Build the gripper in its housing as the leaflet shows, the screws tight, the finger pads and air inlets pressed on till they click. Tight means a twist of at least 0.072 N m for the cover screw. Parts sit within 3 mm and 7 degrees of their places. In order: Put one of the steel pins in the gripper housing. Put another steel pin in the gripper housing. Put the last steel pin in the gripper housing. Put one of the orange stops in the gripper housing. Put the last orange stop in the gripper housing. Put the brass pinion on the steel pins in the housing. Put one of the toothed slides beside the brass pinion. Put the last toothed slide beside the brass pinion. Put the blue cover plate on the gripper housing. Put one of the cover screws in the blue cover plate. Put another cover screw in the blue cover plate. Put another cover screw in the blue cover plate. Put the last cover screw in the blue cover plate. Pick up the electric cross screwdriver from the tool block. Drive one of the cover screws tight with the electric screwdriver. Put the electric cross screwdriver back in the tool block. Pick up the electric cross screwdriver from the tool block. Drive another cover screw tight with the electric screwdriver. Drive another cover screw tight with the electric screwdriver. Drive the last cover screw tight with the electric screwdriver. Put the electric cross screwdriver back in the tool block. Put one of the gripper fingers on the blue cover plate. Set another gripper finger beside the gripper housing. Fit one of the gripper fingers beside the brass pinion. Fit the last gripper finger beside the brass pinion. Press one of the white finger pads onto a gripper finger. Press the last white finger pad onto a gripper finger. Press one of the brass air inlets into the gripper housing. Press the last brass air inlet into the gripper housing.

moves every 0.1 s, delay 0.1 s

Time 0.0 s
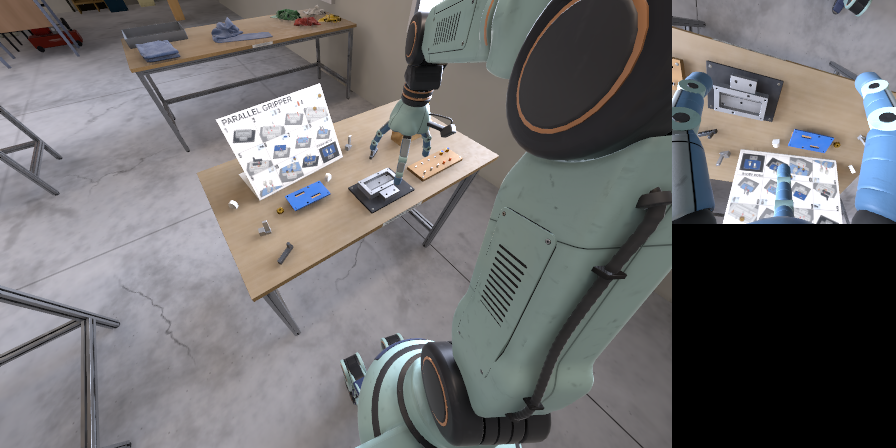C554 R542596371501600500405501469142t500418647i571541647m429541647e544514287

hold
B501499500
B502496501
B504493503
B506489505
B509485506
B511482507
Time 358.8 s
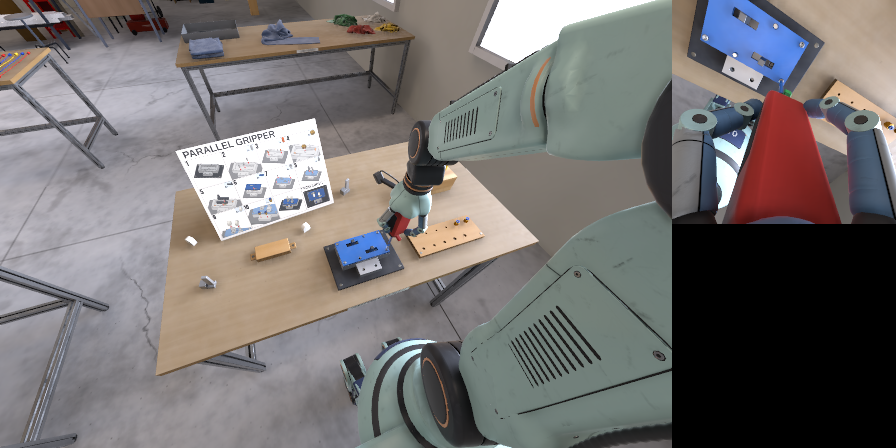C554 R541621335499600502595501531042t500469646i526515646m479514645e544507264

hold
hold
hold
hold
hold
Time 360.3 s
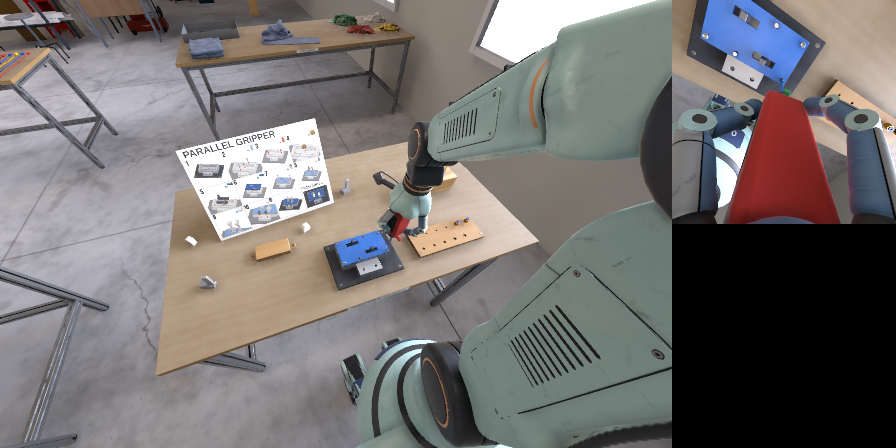C554 R541622335499600502595501533042t500469646i528513646m481515645e544507264

Ri451477461m537472465
R500504502500502500500
R500502502i448479461m534471466
R499500501501501500500
R499500502501491500500
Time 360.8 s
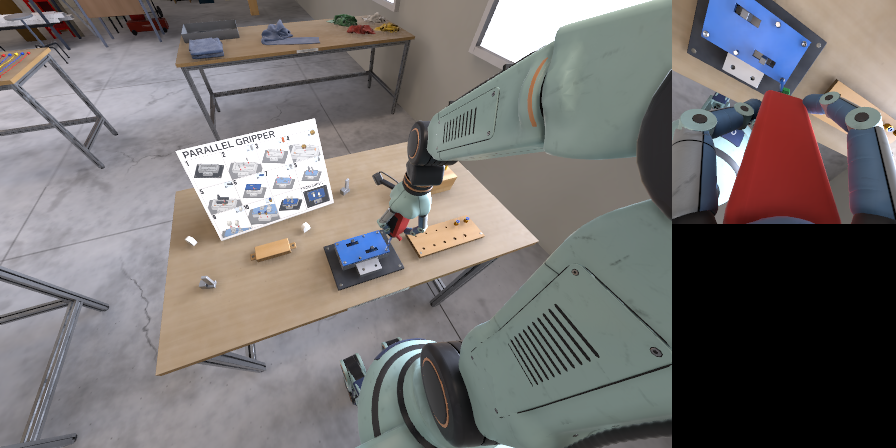C554 R541622334499600501594501534042t500469646i530512646m483516645e544507264

R499499502501482500500
R500498501500487500500
R500496500500496500500i451476460m537472465
R500492500
R501487502
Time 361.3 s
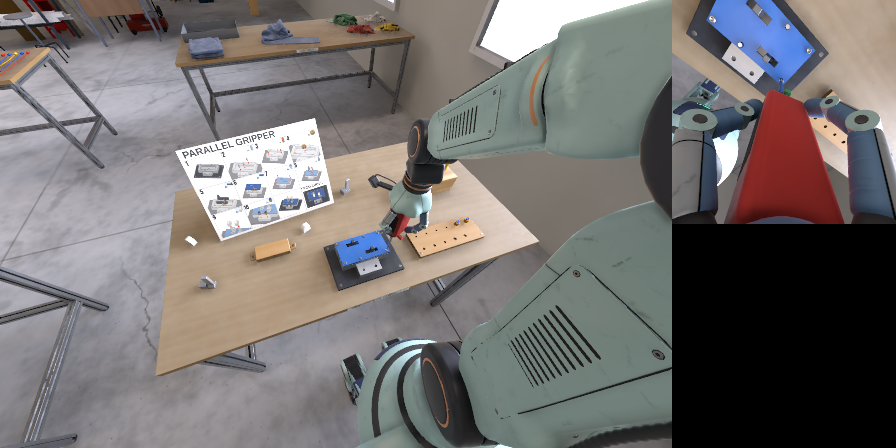C554 R541620335499600501586500551042t500469646i526515646m479514645e544507263

R507483511500502500500
R513481522
R519484533500503500500
R523487541500504500500
R525489544500504500500
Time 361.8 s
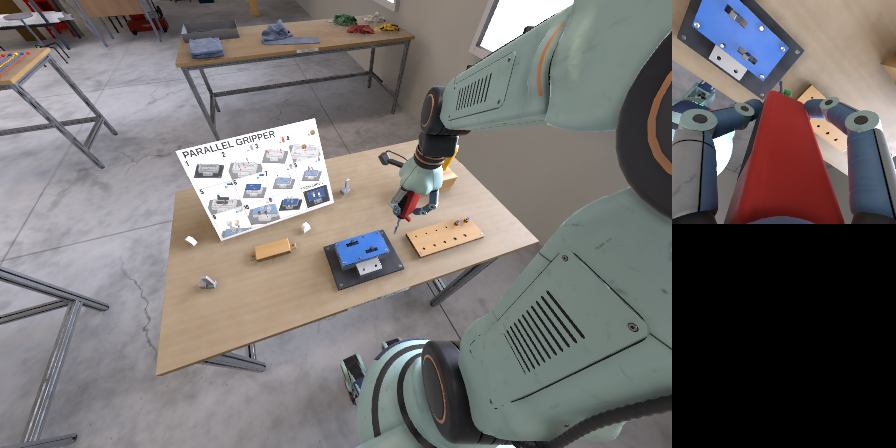C554 R548612346499600501588501547042t500469646i526516646m479513645e544507267

R525491545500504500500
R525493544500504500500m540474464
R525494544501504500500
R525495545501504499500
R525496545501504499500
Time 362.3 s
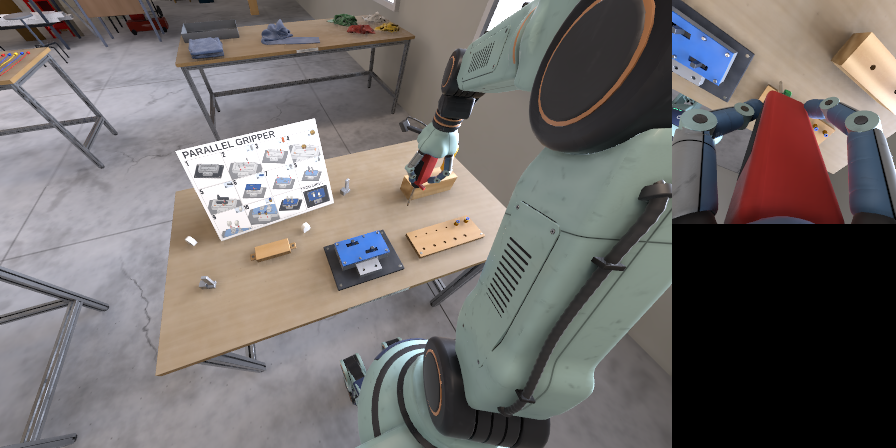C554 R563608373498600501592501539041t500469646i526516646m479513645e550516292

R525497545501504500500
R526498545501504500500
R526500544501504500500
R525501543500504500500
R521503539500504500500
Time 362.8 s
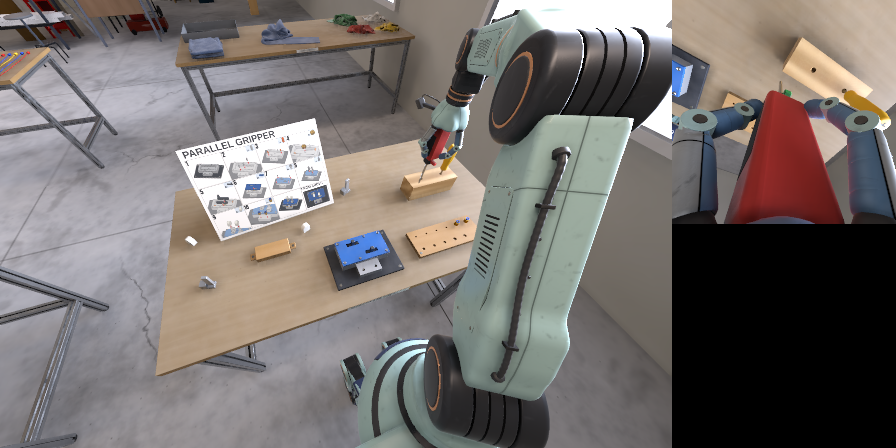C554 R578607397498600500595502532041t500469646i526516646m479513645e558532314

R517505531501503499500
R510506518i453474460m540475465
R504507507
R501504502501500500500
hold
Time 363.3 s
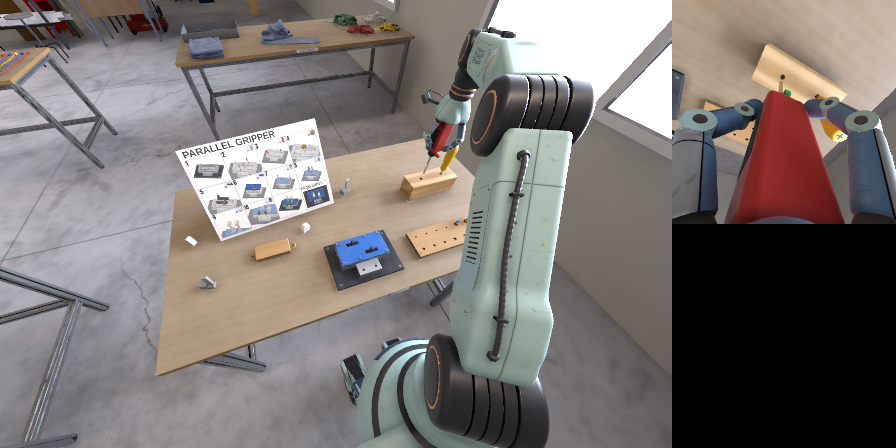C554 R583611407499600501596501529041t500469646i526516646m479513645e562542322

R500499500
hold
R499500499
R499504499501500500500
R499508499502501500500
R499510500
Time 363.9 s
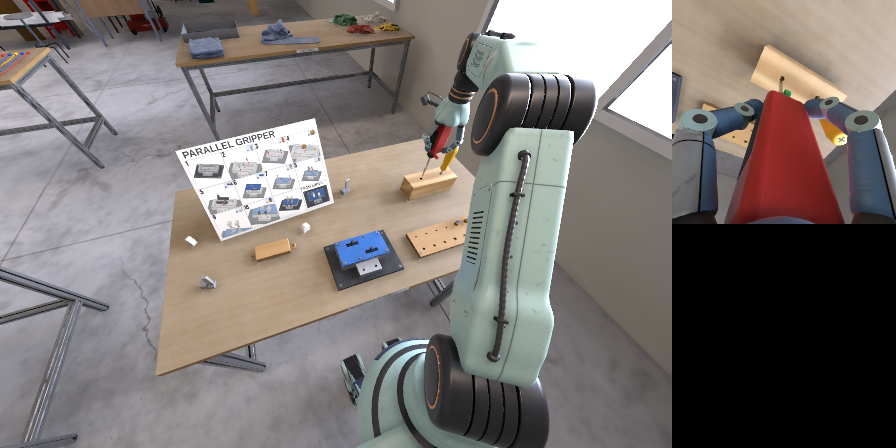C554 R583613407499600503596500529041t500469646i526516646m479513645e562541321

R499512500
R500515500
R500517500
R500521500i453473460m541476465
R500524500
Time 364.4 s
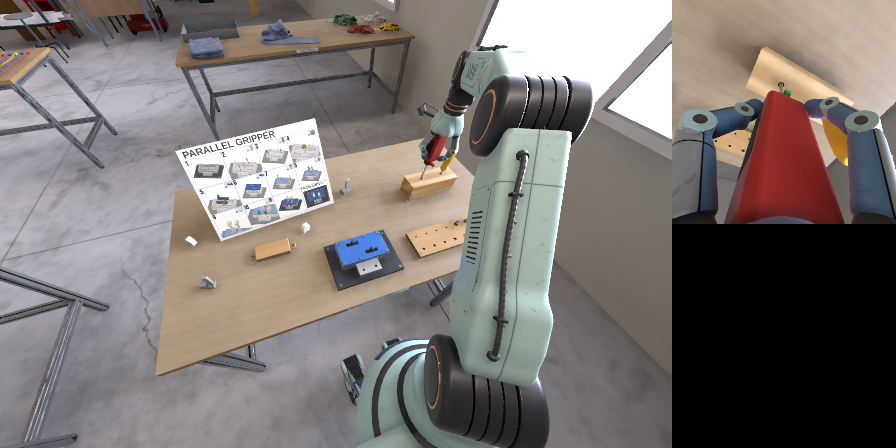C554 R583621407499600503596500529041t500469646i526516646m479513645e562542322

R500521500
R500516499
R500510499
R500506500
R500503500
